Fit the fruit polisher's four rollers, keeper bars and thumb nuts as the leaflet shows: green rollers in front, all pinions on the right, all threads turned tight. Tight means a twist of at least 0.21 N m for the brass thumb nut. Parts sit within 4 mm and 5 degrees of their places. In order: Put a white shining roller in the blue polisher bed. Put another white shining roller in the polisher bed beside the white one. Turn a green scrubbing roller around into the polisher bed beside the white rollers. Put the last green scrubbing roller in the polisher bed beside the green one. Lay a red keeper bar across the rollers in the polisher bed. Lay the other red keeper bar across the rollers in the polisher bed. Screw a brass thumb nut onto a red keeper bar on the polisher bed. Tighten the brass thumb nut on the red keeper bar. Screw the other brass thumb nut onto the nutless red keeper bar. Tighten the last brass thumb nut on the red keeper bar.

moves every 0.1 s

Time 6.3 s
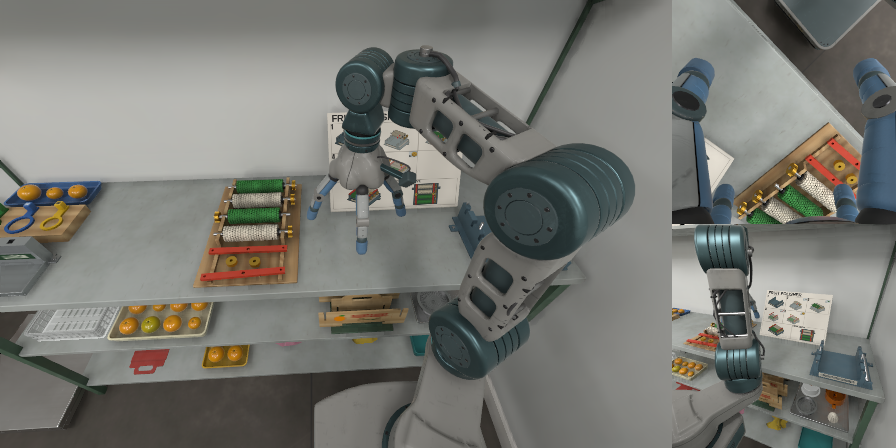C548 R511607355500600500400500495161t500407658i593500658m500593658r407500658e554551301

hold
B500500503
B500500511
B499500523
B499500535
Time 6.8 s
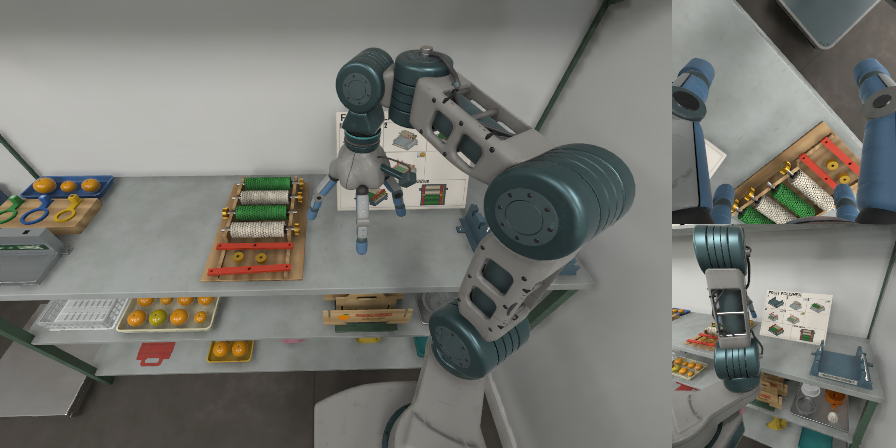C548 R511607355500600500400500495161t500407658i593500658m500593658r407500658e555551301

R499500499 B499500545
R499500500 B499500553
B498500560
B498500567
B498500572
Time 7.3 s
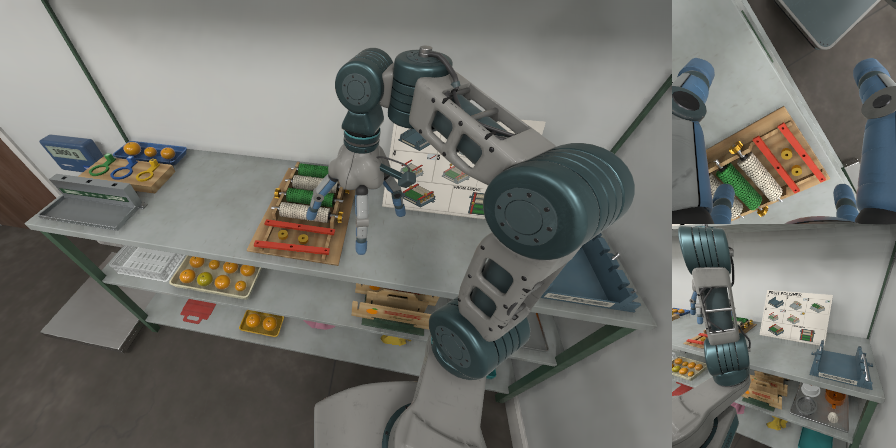C548 R511607355500600500400500495161t500407658i593500658m500593658r407500658e556551301

R499500500 B498500576
B498500578
B498500578
B498500577
B498500574
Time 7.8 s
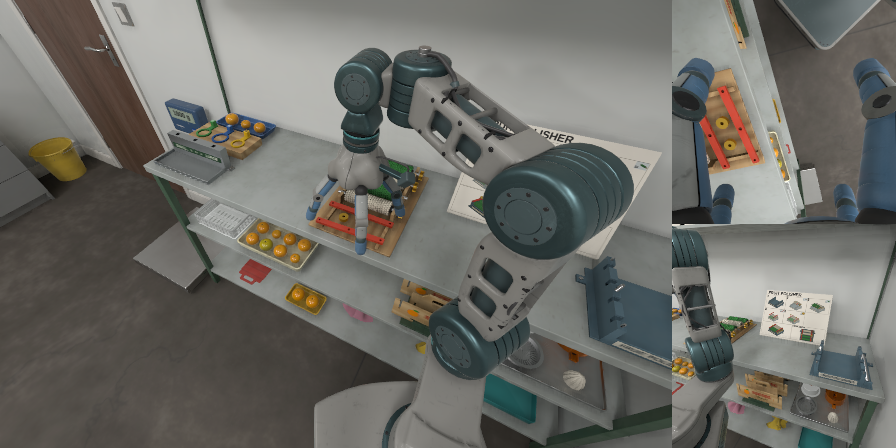C548 R510607355500600500400500495161t500407658i593500658m500593658r407500658e556551301

B498500569
B499500563
B499500555
B499500547
R501499500 B499500537
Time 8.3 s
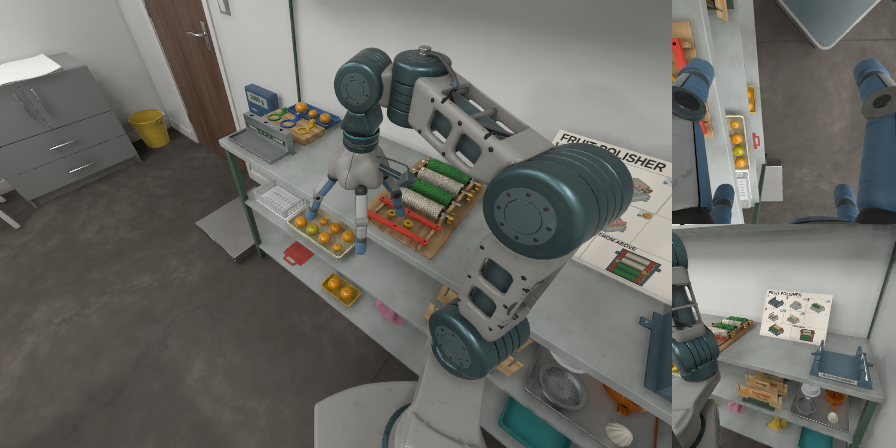C548 R510607355500600500400500495161t500407658i593500658m500593658r407500658e555551301

B499500526
R501500500 B499500515
B500500504
R501500500 B502500493
R501501501 B504500481
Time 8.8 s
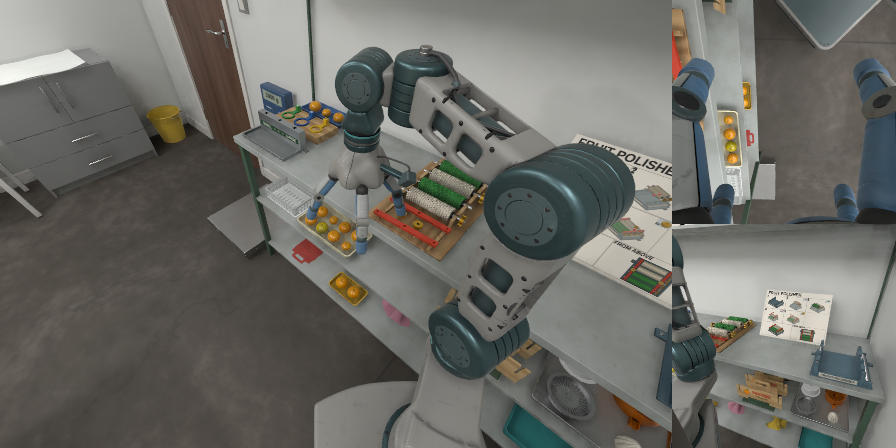C548 R511607355500600500400500495161t500407658i593500658m500593658r407500658e554551301

B507500469
B510499458
R501500501 B512499449
B514499442
B516499436
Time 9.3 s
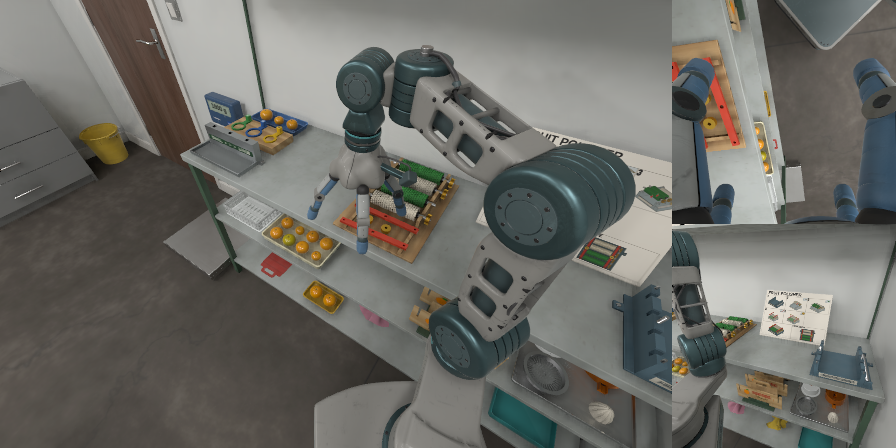C548 R511607355500600500400500495161t500407658i593500658m500593658r407500658e553551301

B517499430
B518499426
R501500499 B519498423
R501500500 B519498422
B519498425
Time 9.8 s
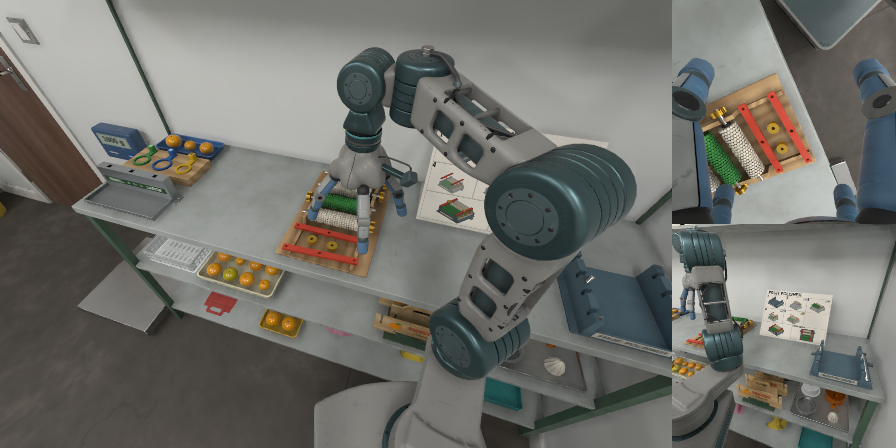C548 R511607355500600500400500495161t500407658i593500658m500593658r407500658e553551300

B518499429
B517499432
B515499437
B513499444
B511499453
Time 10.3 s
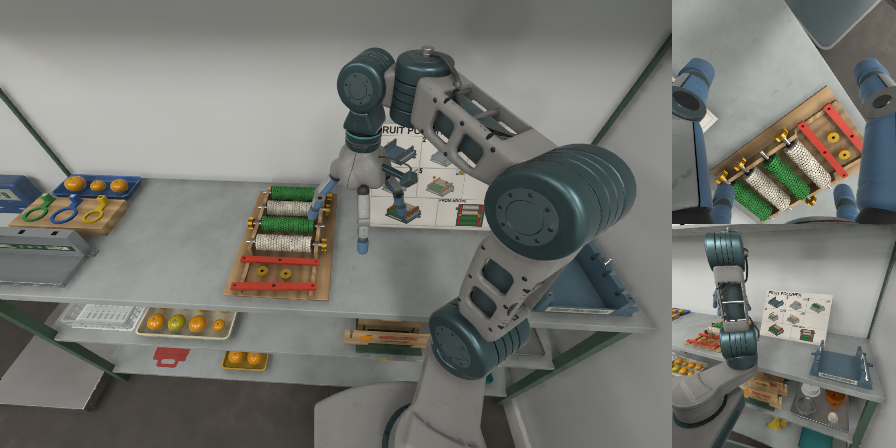C548 R511607355500600500400500495161t500407658i593500658m500593658r407500658e553551301

R499499499 B509499463
B507499474
B504499485
R499500500
hold
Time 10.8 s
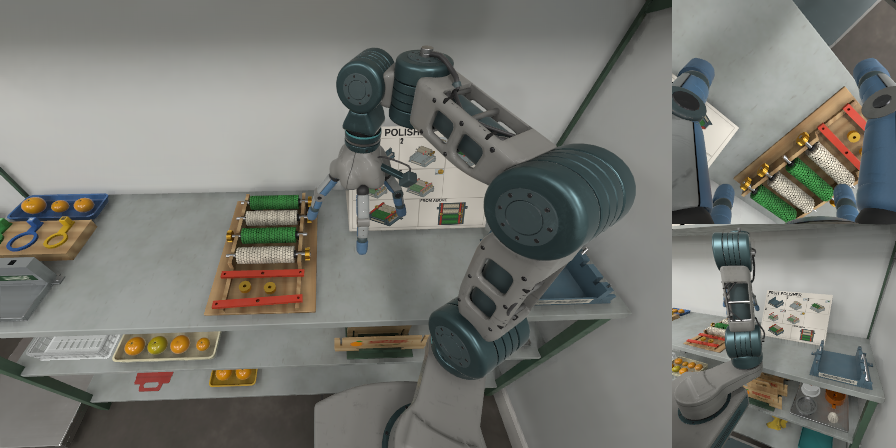C548 R511607355500600500400500495161t500407658i593500658m500593658r407500658e554551301

hold
hold
B500500500
R500497500e500497500
R500489500e500489500
R500481500e500481499
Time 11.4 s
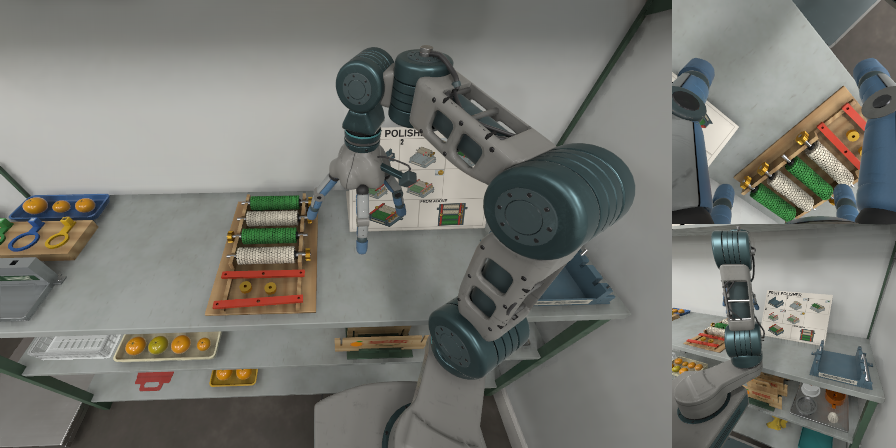C548 R511607355500600500400500495161t500407658i593500658m500593658r407500658e554551301

R500475500e499478498
R500474500e499477499
R500478500e500478501
R500485500e501483502
Re501492501
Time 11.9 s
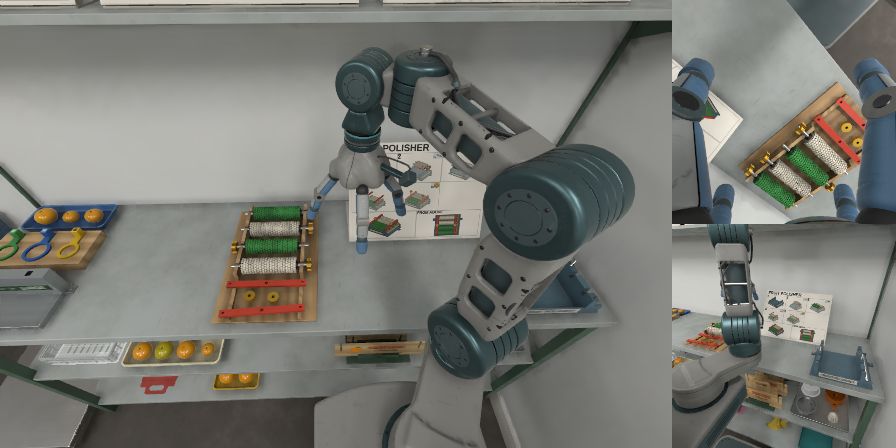C548 R511607355500600500400500495161t500407658i593500658m500593658r407500658e554551301

hold
hold
hold
R496503500500502500500t500502500i498500500m500498500r502500500e504504512
R490508500500504500500t500512500i488500500m500488500r512500500e505508519
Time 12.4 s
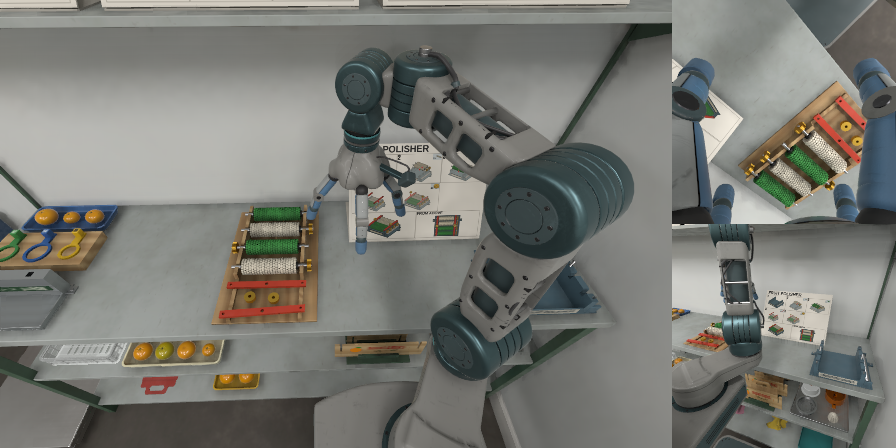C548 R510608355500600500400500496161t500407658i593500658m500593658r407500658e555551303

R484518500500507500500e499517520
R478526499500509501500t500511500i489500500m500489500r511500500
R473535498500510501500t500511499i490500499m500490499r510500499
R469545499500512501500t500511500i489500500m500489500r511500500
R465551499500514501500t500511500i489500500m500489500r511500500
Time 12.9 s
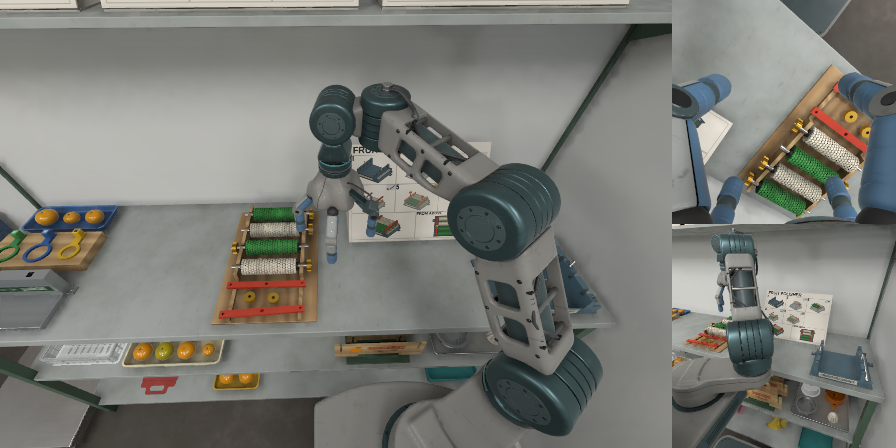C548 R498623355501600500401501514131t500426657i576500658m500576658r424500658e549567311

R462551499500515501500t500512500i489500500m500489500r511500500
R458544499500516501500t500512500i489500500m500489500r511500500
R452536499501519501500t500511500i489500500m500489500r511500500
R446527499501521501500t500512500i489500500m500489500r511500500
R441520498501523501500t500511500i489500500m500489500r511500500
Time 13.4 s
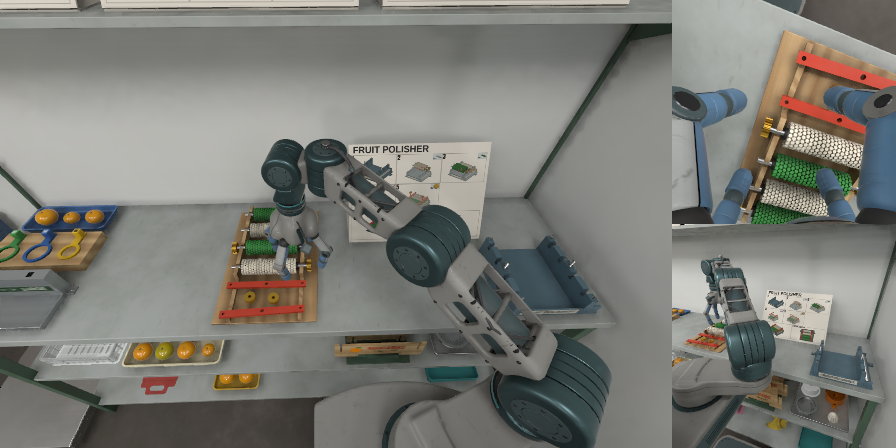C548 R475645355501600499410501545098t500443658i560500658m500560658r440500658e532588317

R445516499501522501500t500505500i489500500m500489500r511500500
R454514499501518501500t500503500i495500500m500495500r505500500
R467511499501513501500i499500500m500499500r501500500
R480508500501507501500t500505499i495500499m500495499r505500499
R490505500501503501500t500501500i499500500m500499500r501500500
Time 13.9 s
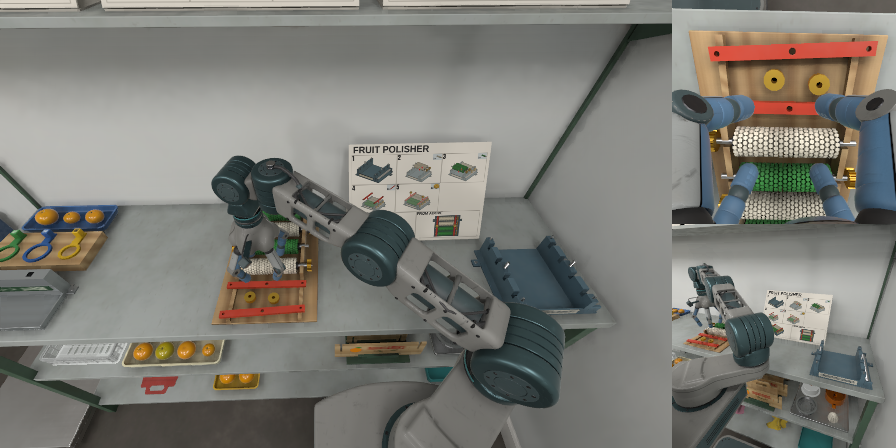C548 R454652354500600500427501568082t500450658i552500658m500552658r448500658e517595321

R497502500t500503499i493500499m500493499r507500499
Rt500498500i499500500m500499500r501500500
R500500501500500500500i501500500m500501500r499500500
Ri502500500m500502500r498500500
hold
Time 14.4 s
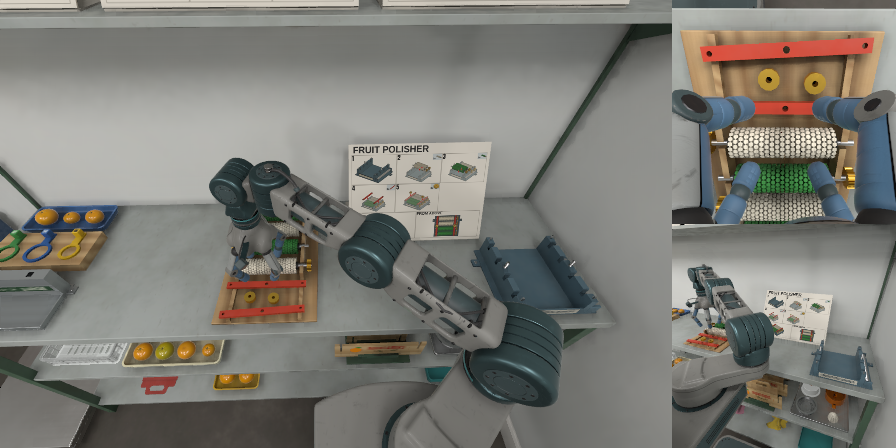C548 R453653354500600500427500569080t500451657i549500657m500549657r451500657e516597321

R501501502
R501503506
R500506513
R499510520
R500514523
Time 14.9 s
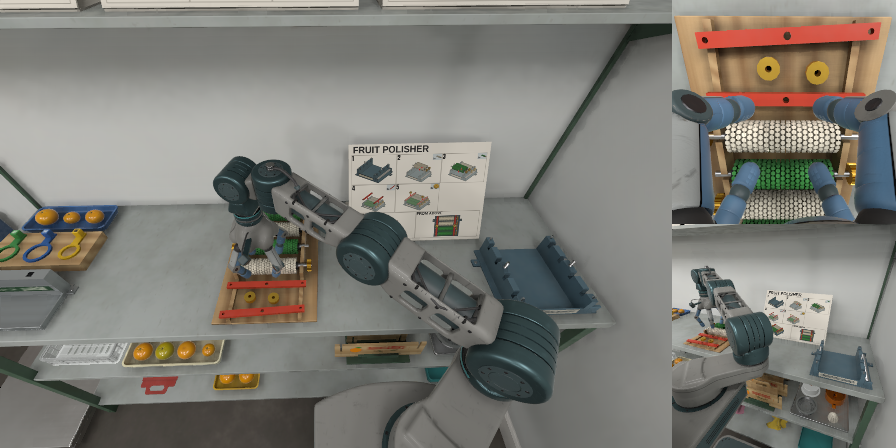C548 R453655359500600500427500569080t500450657i549500657m500549657r451500657e515599325

R501517522
R500518517500501500500
R500519510
R500519504
R500518501
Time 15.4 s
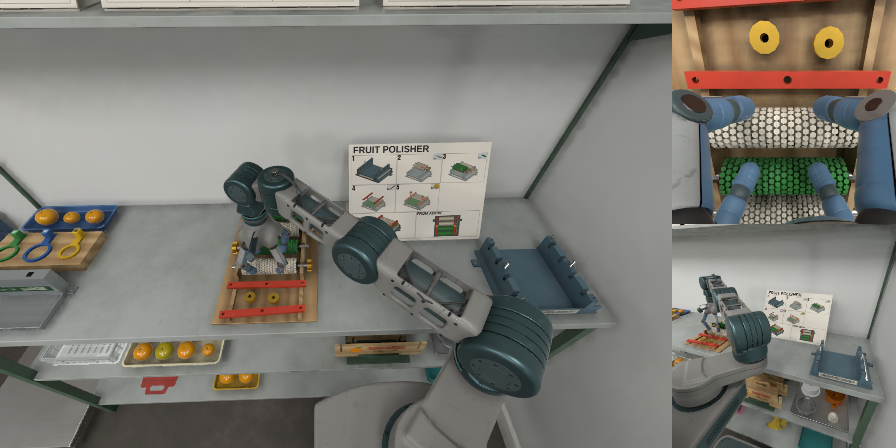C548 R453665367500600500428501569080t500450657i549500657m500549657r451500657e513608330

R500514500
R500509500
R500504500
hold
hold
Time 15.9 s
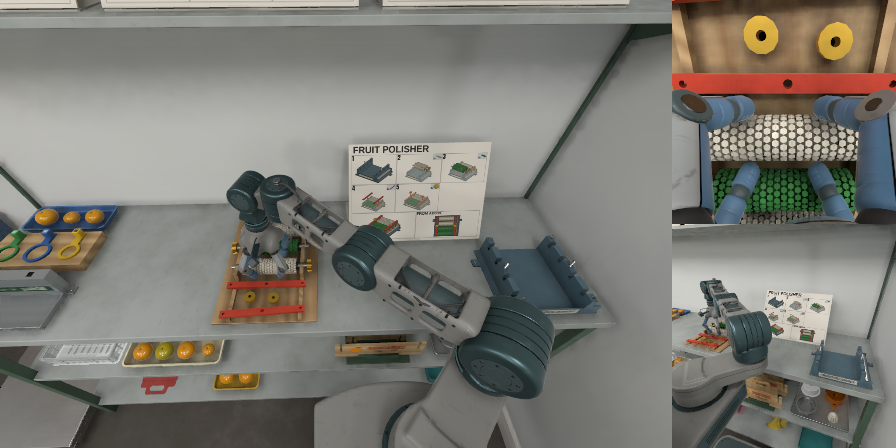C548 R453669367500600500428500569080t500450657i549500657m500549657r451500657e513613330

hold
Rt500511500i488500500m500488500r512500500
hold
Rt500512500i488500500m500488500r512500500
Rt500502499i495500498m500495498r505500498
Rt500512495i479500492m500480492r521500492
Rt500521491i465500484m500465484r535500484
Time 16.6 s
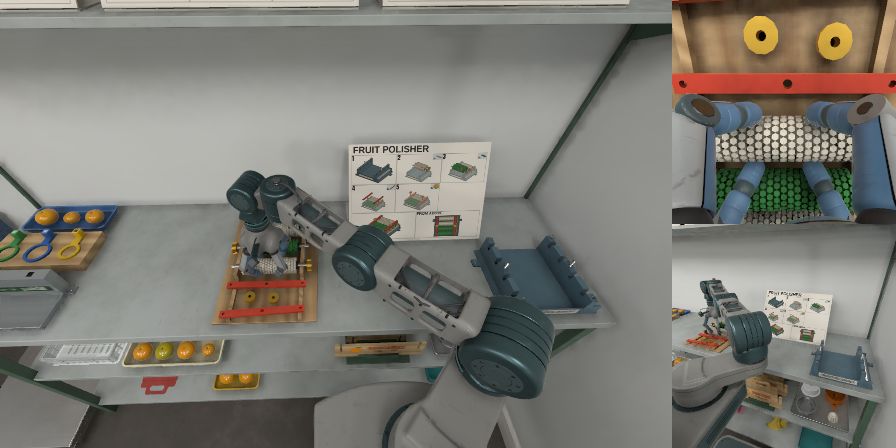C548 R453669367500600500428500569062t500459657i541500657m500540657r459500657e513613329

Rt500524490i462500482m500463482r537500482
Rt500522491m500464483
Ri464500483r536500483
Rt500521492
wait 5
R501496500
R501492500
R501483500
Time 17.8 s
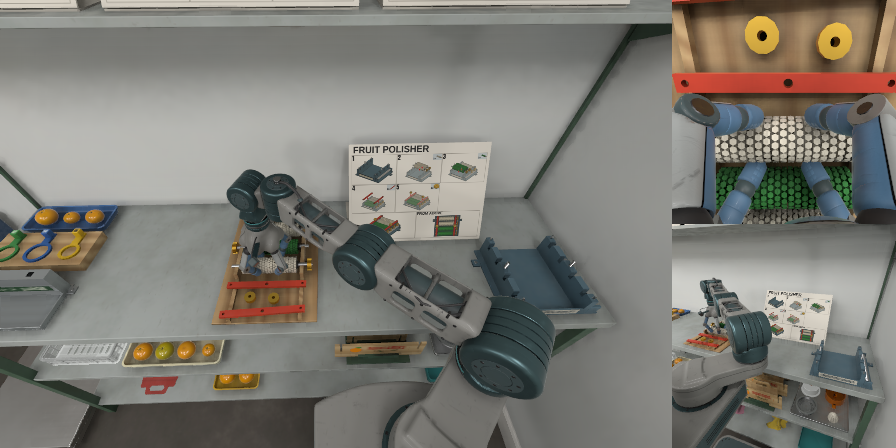C548 R453668367500600500428500569059t500461656i539500656m500539656r461500656e514611329

R502475500
R508468500
R519464501
R534465502
R547470502
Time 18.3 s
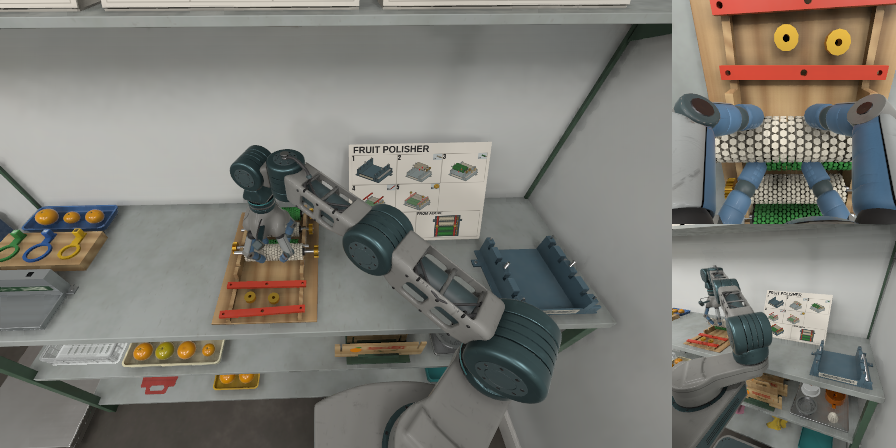C548 R461652367500600500428500569059t500461656i539500656m500539656r461500656e520596327

R558477502
R565483503
R569489503
R570493503
R570496503
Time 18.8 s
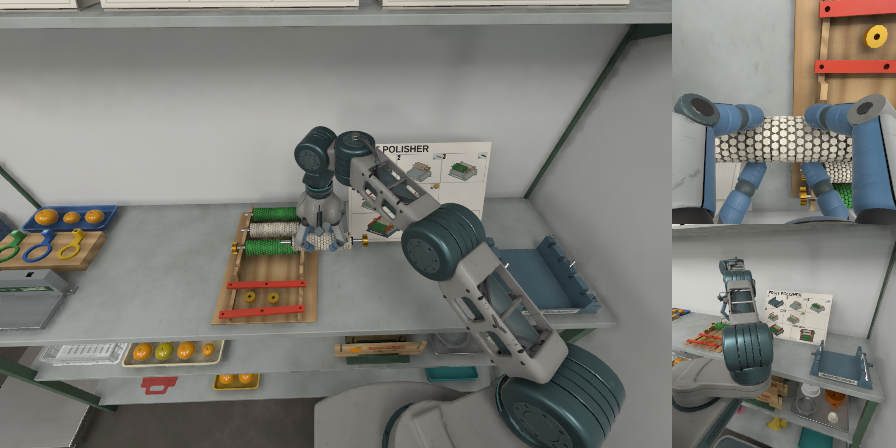C548 R495644369500600501428499569059t500461656i539500656m500539656r461500656e543588318

R570499503
R570500504
R571500504
R571500504500499500500
R570500503
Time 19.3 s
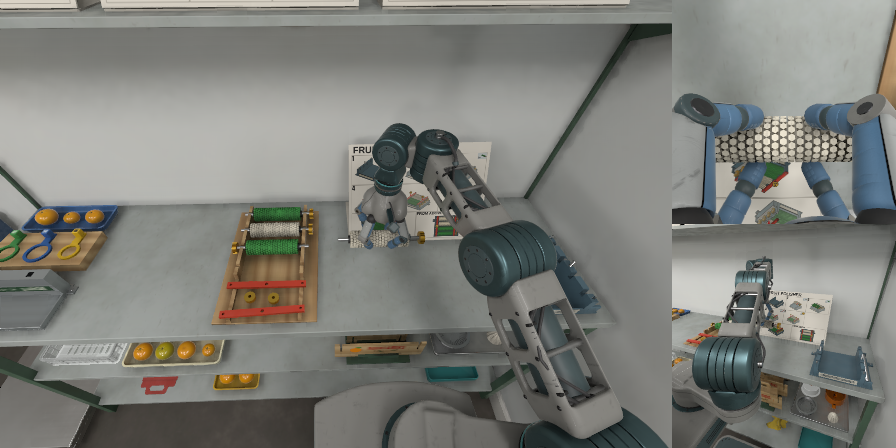C548 R532644370499600501427499569059t500461656i539500656m500539656r461500656e563588310

R569500504
R570500504
R570499504
R570499504
R569499505
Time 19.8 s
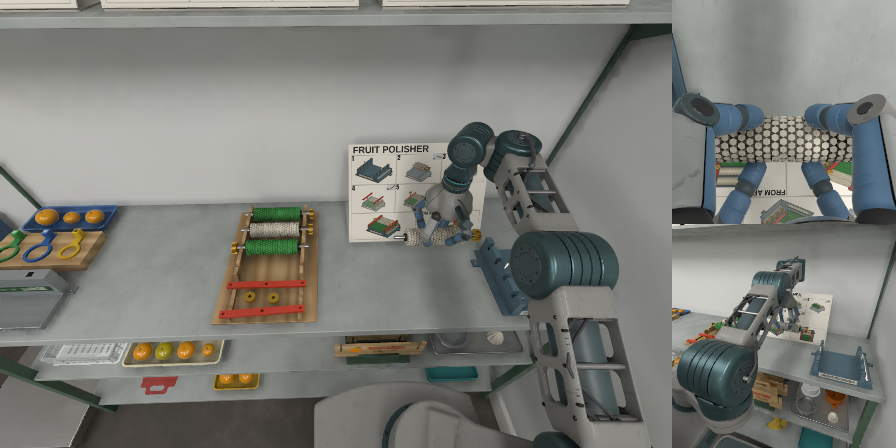C548 R569644372499600501427499569059t500461656i539500656m500539656r461500656e581588307

R569500506
R569499506
R569499506500500499500
R568499508
R568499509
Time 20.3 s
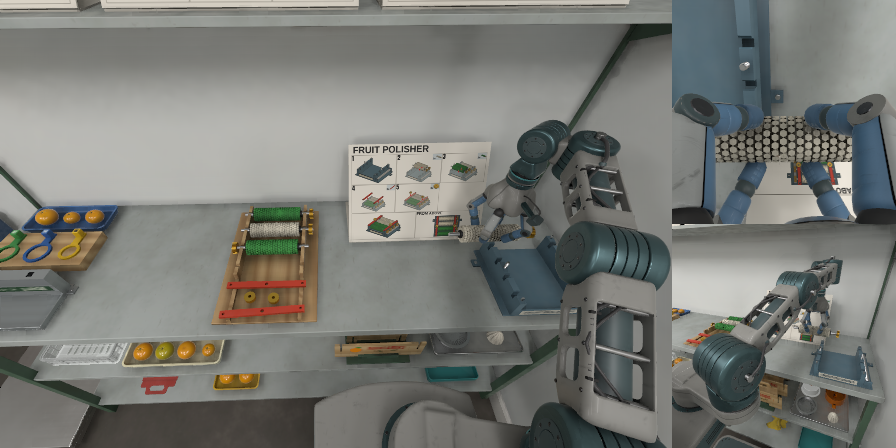C548 R606644375499600500427499568059t500461656i539500656m500539656r461500656e600587310

R565501510
R561503510
R549506509
R535509507
R519510505
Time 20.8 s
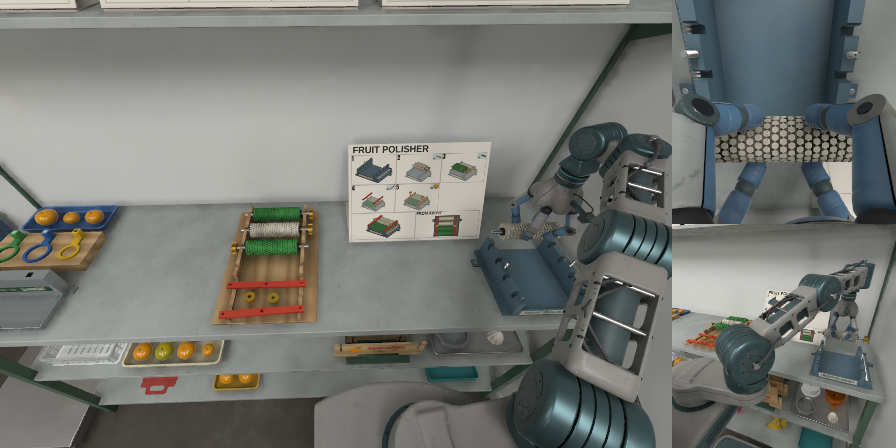C548 R634647379499600500427499568059t500461656i539500656m500539656r461500656e612590317

R509508503
R502504502
hold
hold
hold
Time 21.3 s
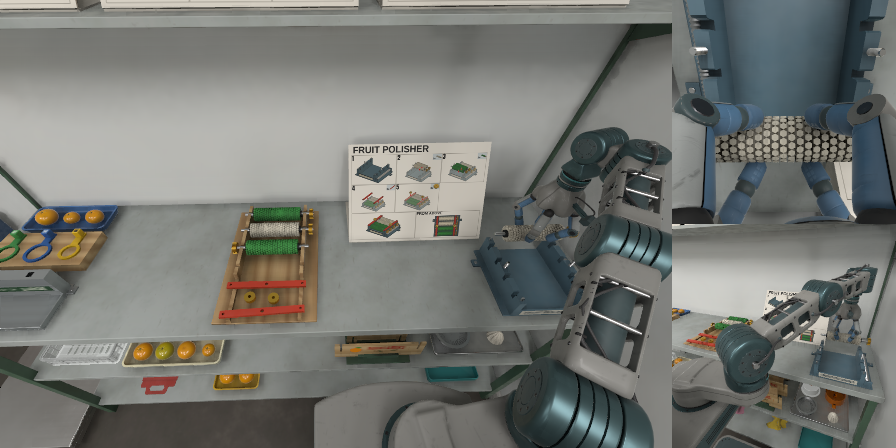C548 R637650380500600500427500568059t500461656i539500656m500539656r461500656e614593318

hold
hold
R499502500
R499507499
R498512498
R498516498500501500500
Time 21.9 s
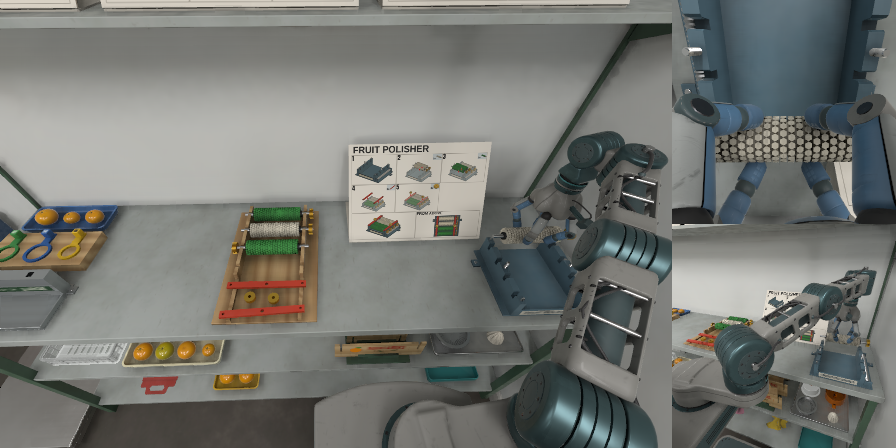C548 R637653380500600500427500569059t500461656i539500656m500539656r461500656e614596317

R498518499
R499517499
R500515499
R500513499
R499511500
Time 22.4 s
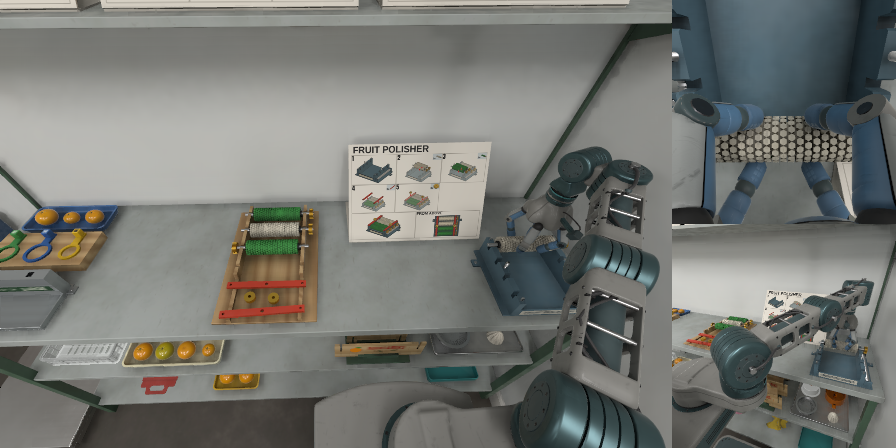C548 R636662379500600500428500569059t500461656i539500656m500539656r461500656e615605317

R499509500
R500507500
R501504500
R500502500
hold
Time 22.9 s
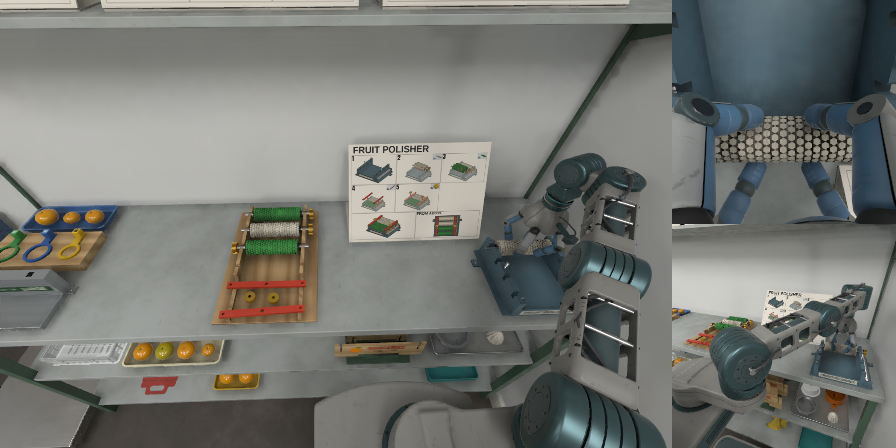C548 R636665379500600500428500569061t500460656i541500656m500540656r459500656e615609317

hold
R500501500t500510497i481500493m500481493r519500493
Rt500501500i501500500m500499500r499500500
Rt500498500i502500500m500502500r498500500
Rt500497500i503500500m500503500r497500500
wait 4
R500497500
R500492500
R499484500
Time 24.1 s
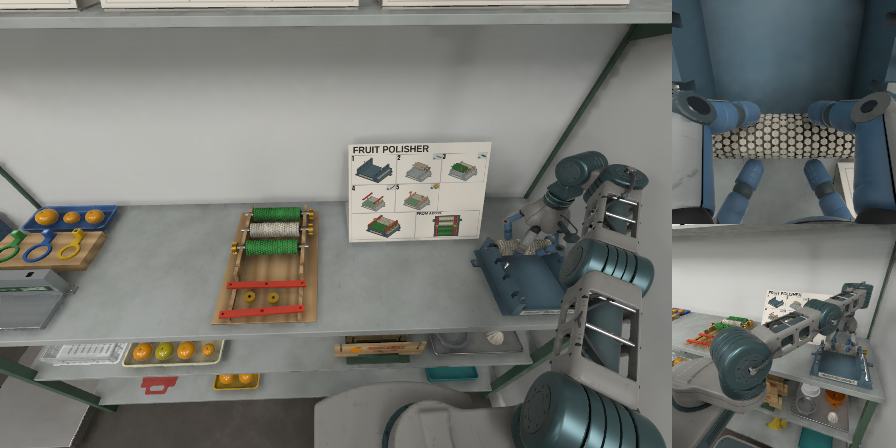C548 R636663379500600500428500569067t500457656i543500656m500543656r457500656e615607317

R496478499t500499500i501500500m500502500r499500500
R488473498t500498501i502500501m500502501r498500501
R477471496m500503501
R463473494t500498501i502500501r498500501
R450477493
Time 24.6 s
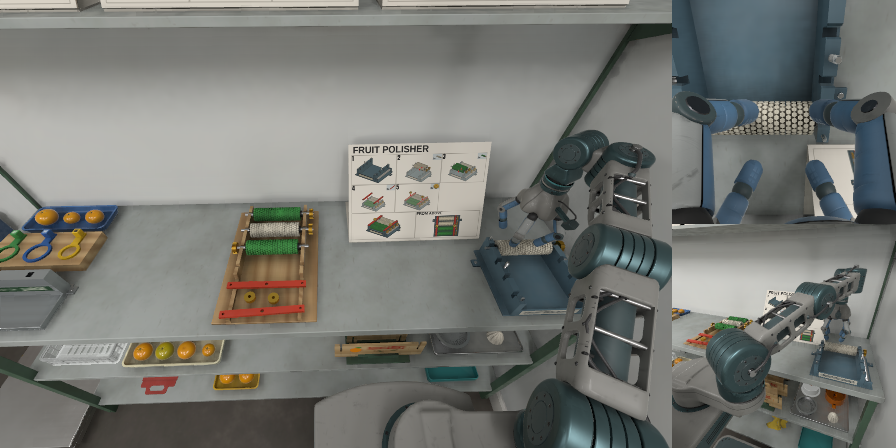C548 R624649378500600501428500569071t500455657i545500657m500545657r455500657e610595314

R441482493r499500500
R436487494
R433492495
R432496496
R432499497
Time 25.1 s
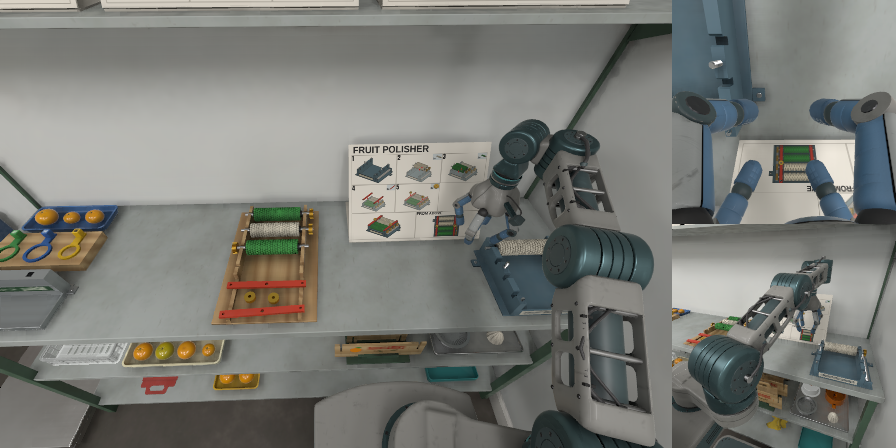C548 R590644375501600501428500569072t500455657i546500658m500545657r454500657e593588310

R431500498
R431501499
R431501500
R432501501
R432500501
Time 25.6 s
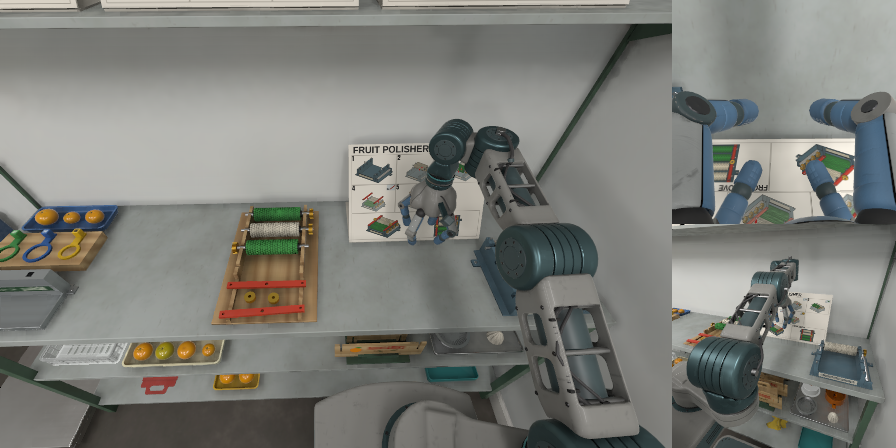C548 R554644375500600500428500569072t500455657i546500658m500545657r454500657e576588312

R433500502
R433500503
R432500504
R432500505
R433499506
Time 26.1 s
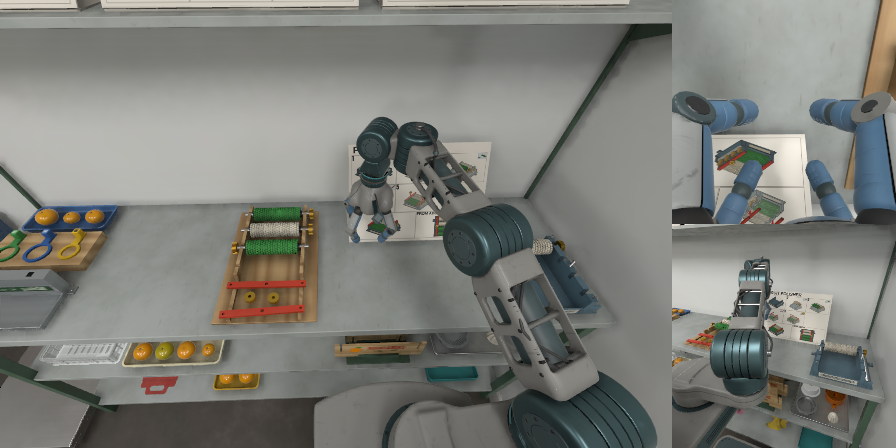C548 R518644377500600500428500569072t500455657i546500658m500545657r454500657e558588320

R434499508
R433500509
R433501510
R434502512
R435504513
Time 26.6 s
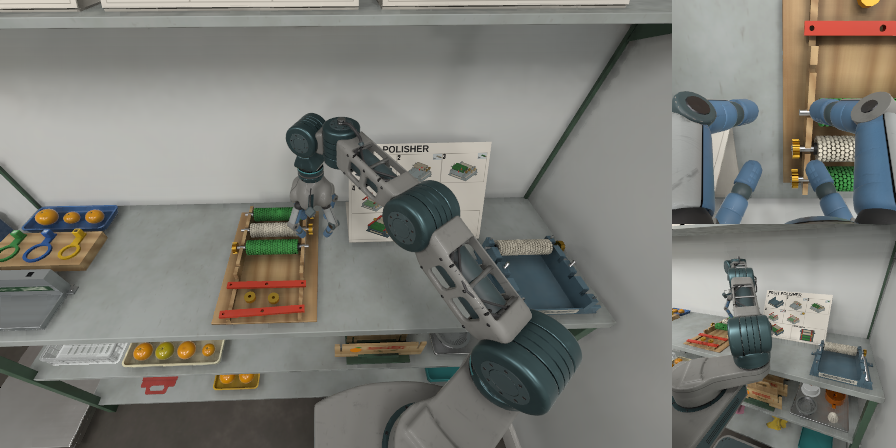C548 R482645382500600499428501569072t500455657i546500658m500545657r454500657e535587332

R436508514
R438511514
R447513513
R459513510
R475510507
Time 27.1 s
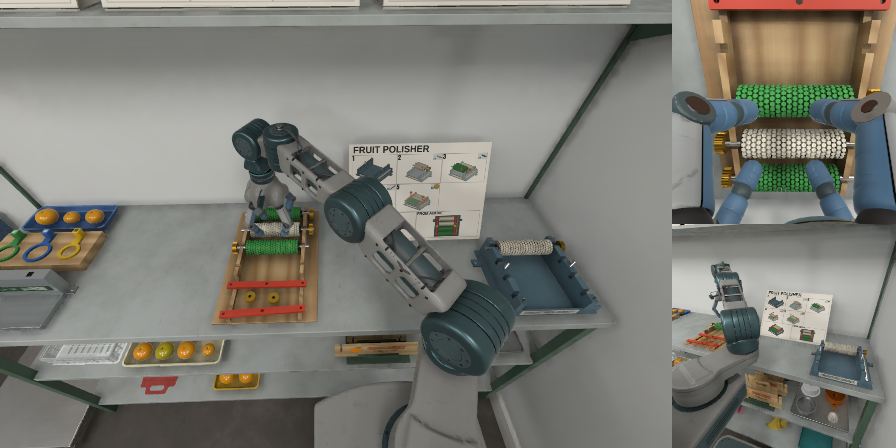C548 R455651388501600499428501569072t500455657i546500658m500545657r454500657e510593342

R488507505
R496504503
hold
hold
hold
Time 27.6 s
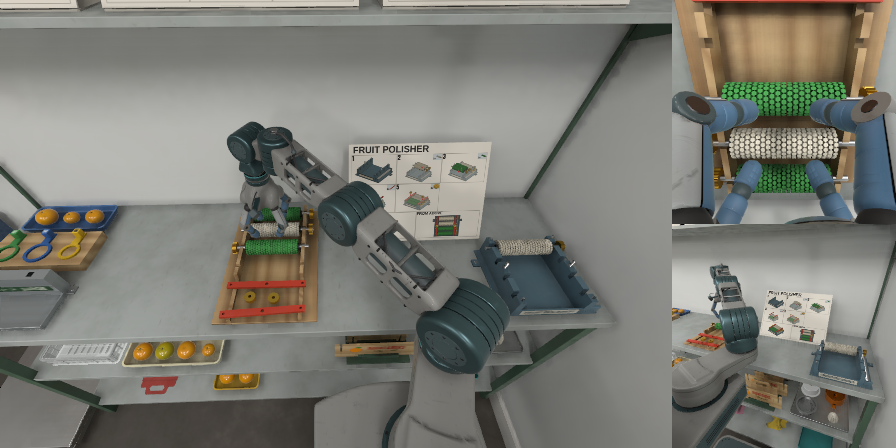C548 R453653389500600500428500569072t500455657i546500658m500545657r454500657e507597343

hold
hold
R501500501
hold
hold
hold
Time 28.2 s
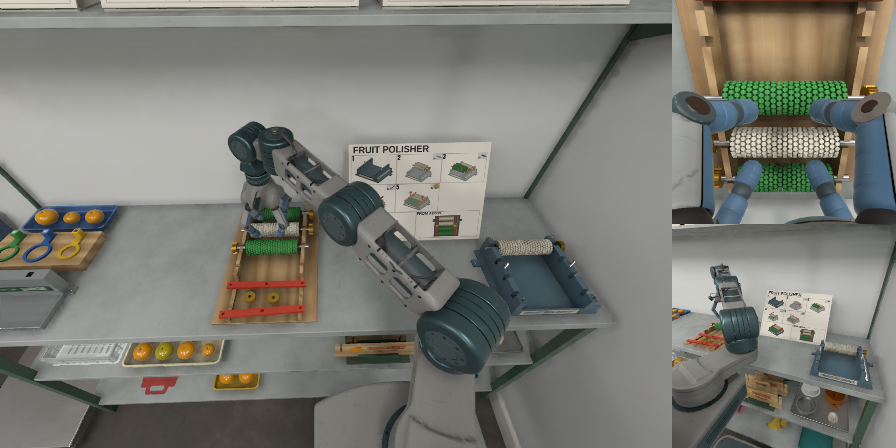C548 R453653389500600500428500569072t500455657i546500658m500545657r454500657e507597343

R500503506t500496500i504500500m500504500r496500500
R499507512
R498512521r497500500
R498516526
R499520523
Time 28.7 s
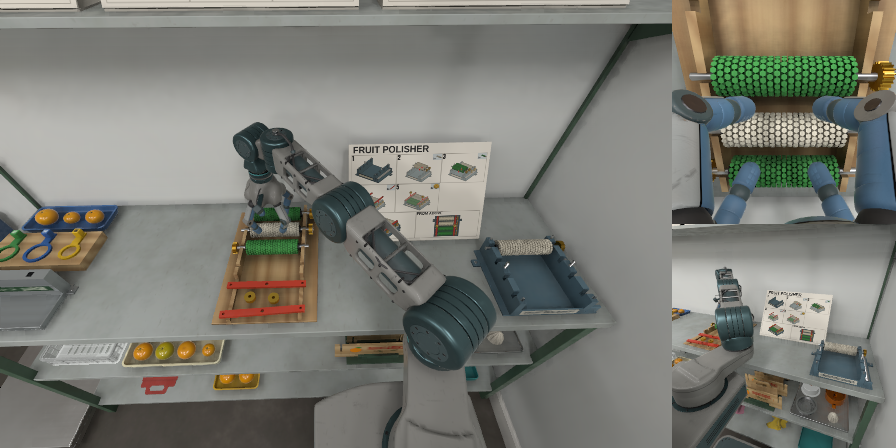C548 R453658399500600500428500569079t500451657i549500657m500549657r451500657e504601348

R500523516500500500500
R500523508
R500521503
R500516501
R500509500
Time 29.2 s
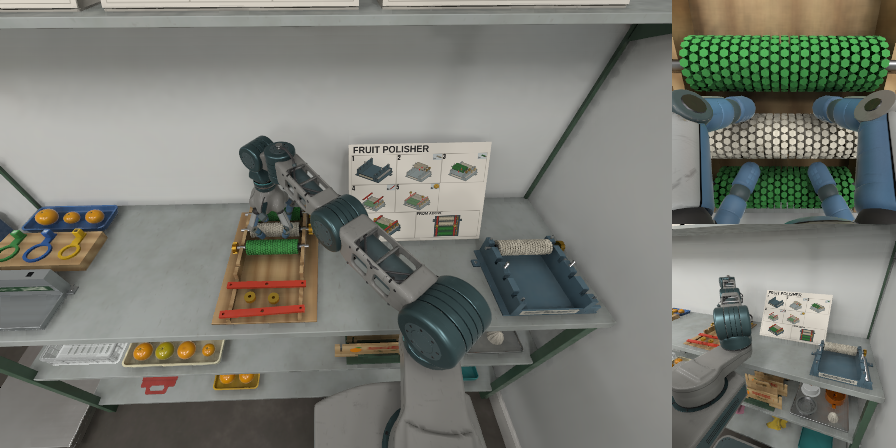C548 R452669402500600500428500569079t500451657i549500657m500549657r451500657e502611351

R500504500
hold
hold
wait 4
R499500499
hold
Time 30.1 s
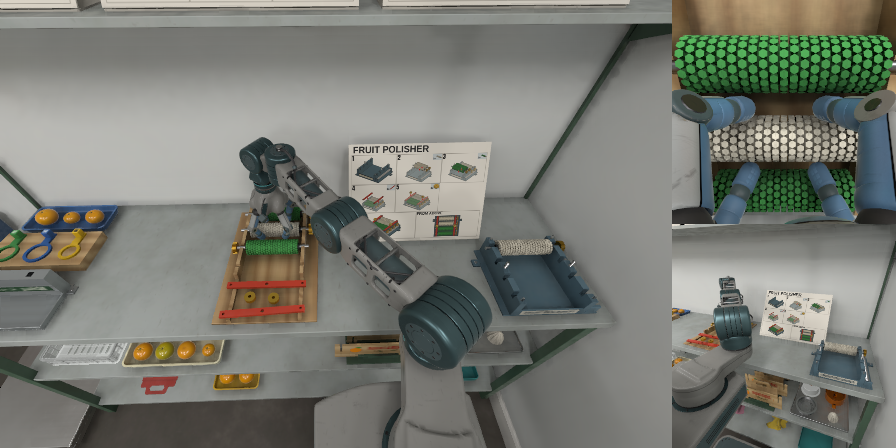C548 R452669402500600500428500569079t500451657i549500657m500549657r451500657e502613351

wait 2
Rt500505500i494500500m500494500r506500500
Rt500511500i488500500m500488500r512500500
Rt500511500i488500500
Rt500502500i496500499m500496499r504500499
Rt500509497i483500494m500483494r517500494
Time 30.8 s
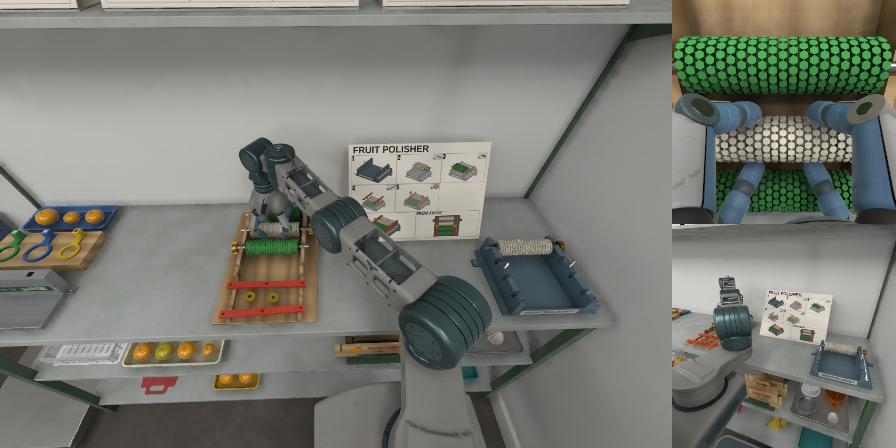C548 R452669402500600500428500569066t500458657i542500658m500542658r458500658e502613351

Rt500519493i468500487m500468487r532500487
Rt500525490i461500482m500461482r538500482
Ri462500482m500463483
Rr536500483
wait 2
R501496500
R501492500
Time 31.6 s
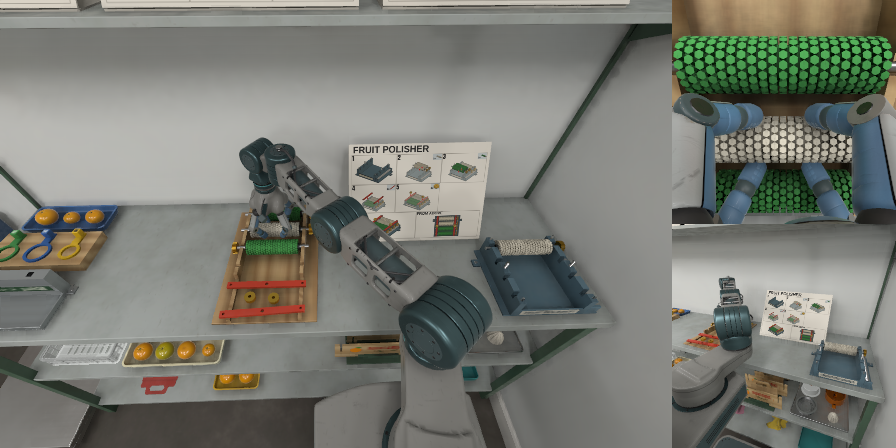C548 R452669402500600500428500569060t500460656i540500657m500539656r461500656e502612351

R500484500
R501476499
R507468496
R516465493
R528466487
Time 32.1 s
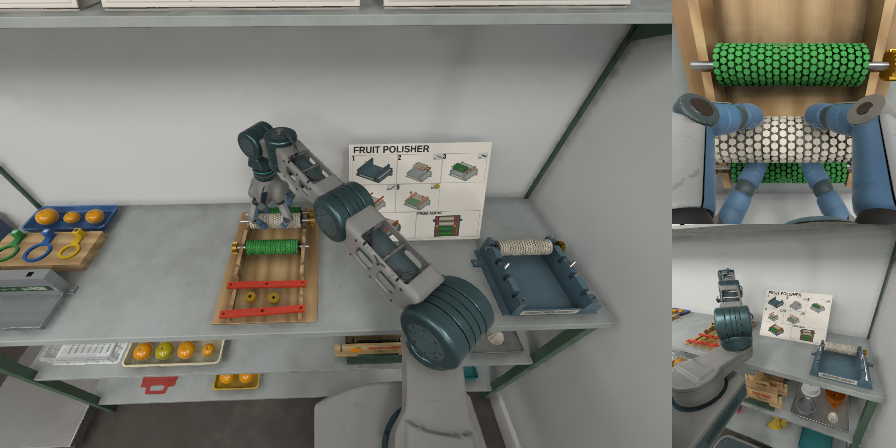C548 R455656400500600500428500569060t500460656i540500657m500539656r461500656e505600349

R538470481
R549476476
R557481473
R561488473
R562492473
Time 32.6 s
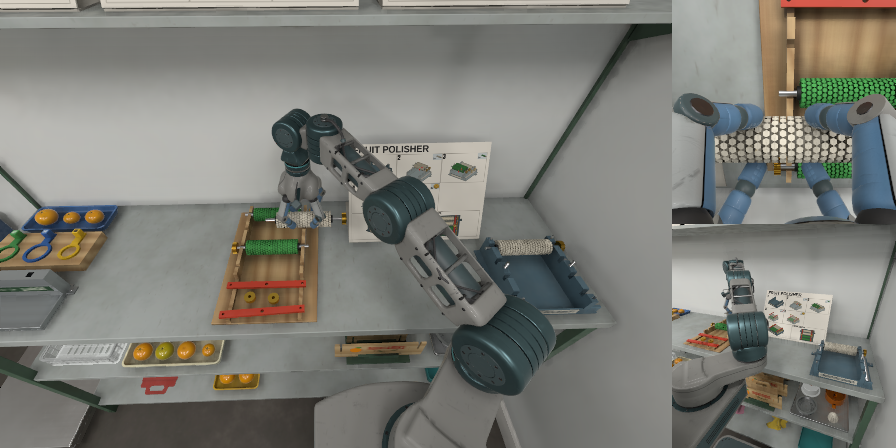C548 R481645388500600501428499569060t500460656i540500657m500539656r461500656e530590337

R562496475
R563499477
R565500480
R566500483
R567500486
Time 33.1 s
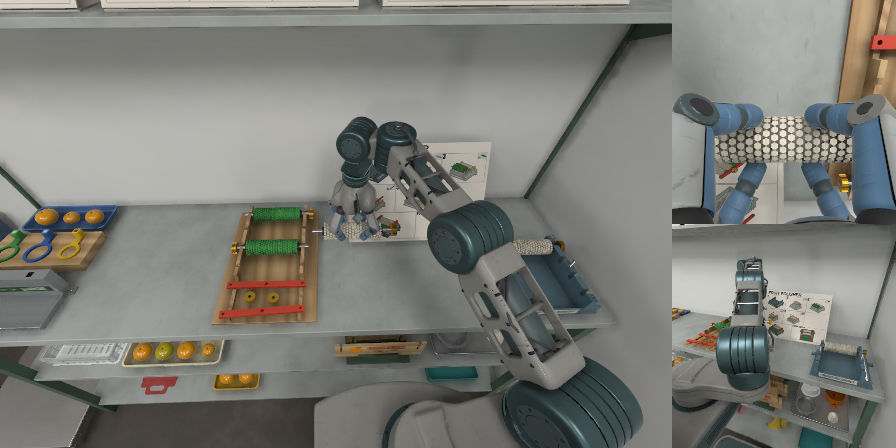C548 R514644376500600501428499569060t500460656i540500657m500539656r461500656e554588320

R567501488
R567501489
R568500491
R568500492
R568500493
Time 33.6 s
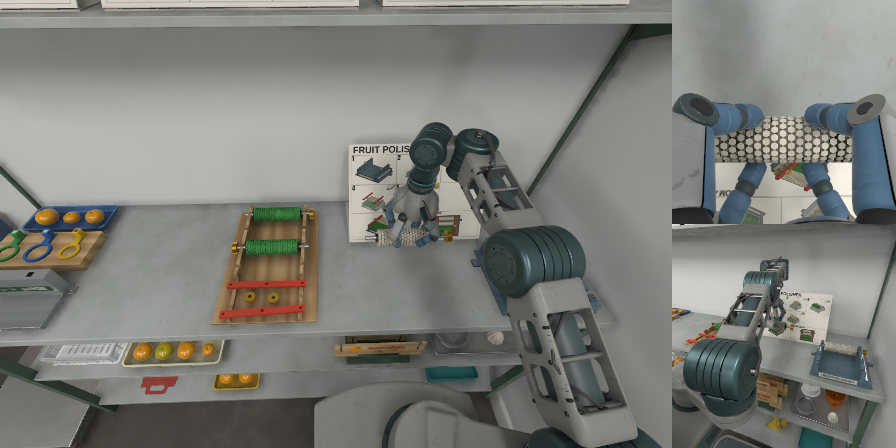C548 R550644371500600500428499569060t500460656i540500657m500539656r461500656e572588309

R568500494500500500500
R567500495502500500500
R567500495504501500500
R567499494506501499500
R567499494510500499500
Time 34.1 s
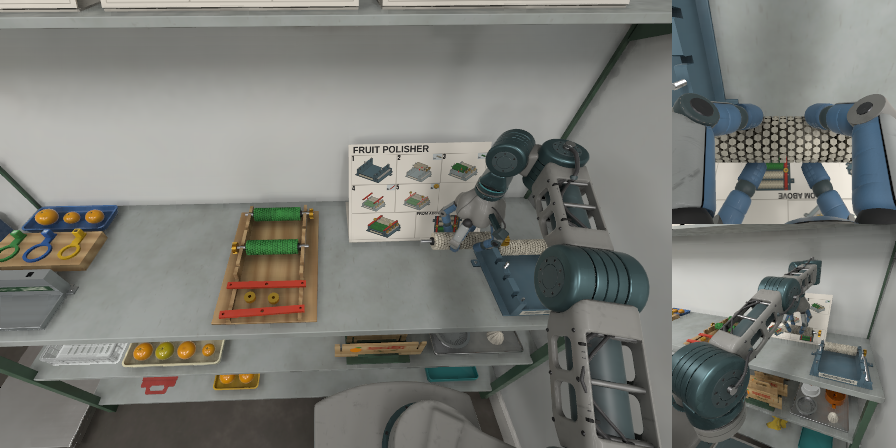C548 R586644368500600506428495569060t500460656i540500657m500539656r461500656e589591301

R567499495512500500500
R567499494514500500500e530521474
R566500495515500500500e528521472
R563502495513501500500e527520476
R559504496511501500500e527515482
